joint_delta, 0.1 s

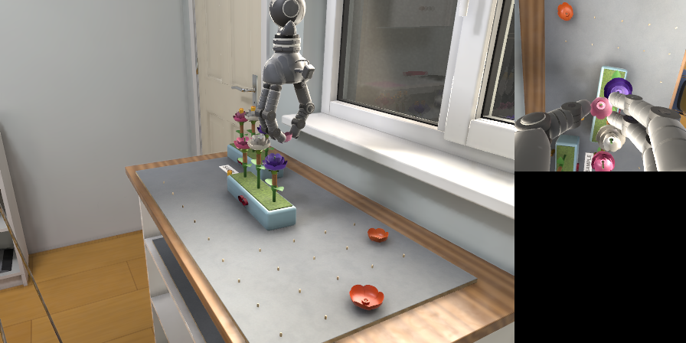R joints 108 34 -115 106 -72 9 -21, 750 -170 230, 1 0 -100, -100 -3 -1, 24, tips 0 -25 176, 15 21 178, -15 22 178. Torso joints 797. Base. Camera 262 -943 469, 44 83 -35, 88 -47 0

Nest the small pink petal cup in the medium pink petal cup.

R514452494499517523561485t500504499i500496498m500499499 B500500500
